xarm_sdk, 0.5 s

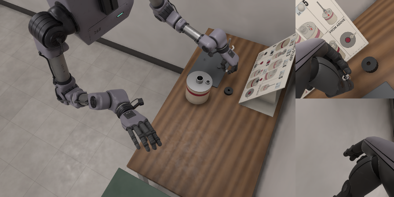R 525 -238 465, 83 -30 -46, 49 0 87, 96, tips 15 -12 123, 26 105 124, 5 106 125, -16 106 122, -40 102 103. L 439 458 115, 0 1 -100, -99 -17 0, 13, tips 15 -32 125, 21 -59 126, 5 -60 126, -12 -41 60, -27 -38 55. Base. Camera 761 -423 1240, -40 34 -85, 72 69 -7
right.set_servo_cartesian([524.5, -237.8, 464.9, 118.0, 8.5, 74.9])
right.set_gripper_position(850)
right.move_thumb(15.0, -12.0, 123.1)
right.move_index(25.9, 105.4, 124.4)
right.move_middle(5.0, 106.3, 125.3)
right.move_ring(-16.1, 106.2, 121.7)
right.move_little(-39.7, 102.0, 103.2)
left.set_servo_cartesian([438.6, 458.1, 115.4, -179.9, 0.3, -80.5])
left.set_gripper_position(114)
left.move_thumb(14.6, -31.7, 124.9)
left.move_index(21.5, -59.2, 126.3)
left.move_middle(5.0, -59.9, 125.6)
left.move_ring(-11.5, -41.2, 60.4)
left.move_little(-27.3, -38.4, 55.2)
base.move(0.0, 0.0, 0.0)

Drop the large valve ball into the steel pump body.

right.set_servo_cartesian([524.3, -237.8, 464.8, 118.0, 8.4, 74.7])
left.set_servo_cartesian([404.0, 379.0, 194.9, -180.3, -0.1, -85.9])
left.set_gripper_position(0)
left.move_thumb(15.6, -38.7, 123.4)
left.move_index(21.5, -53.9, 124.8)
left.move_middle(5.0, -58.3, 124.9)
left.move_ring(-11.4, -41.2, 60.4)
left.move_little(-27.1, -38.5, 55.2)
base.move(-0.1, 0.2, 0.0)
